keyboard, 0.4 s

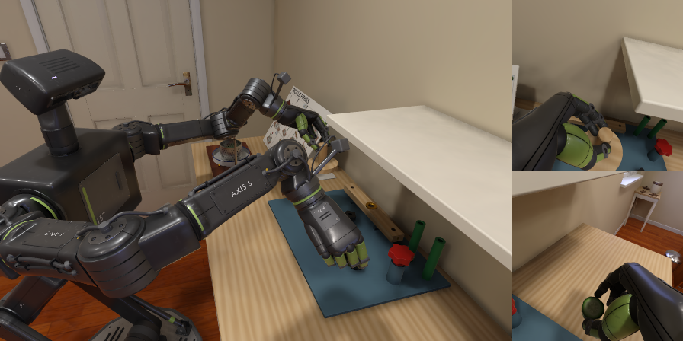R 176 426 419, 39 90 18, 38 2 -92, 21, tips 15 21 125, 15 70 125, 6 44 71, -10 40 64, -21 39 57. L 170 352 746, 44 69 -57, -79 0 -62, 17, tips 15 -29 125, 24 -61 126, 6 -60 125, -10 -42 57, -22 -41 52. Base. Camera 637, 0 50 87, 100 1 0

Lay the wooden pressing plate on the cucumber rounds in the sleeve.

R> a1 r1 w2 x3 L> a1 w2 x15 B -31 53 2.9
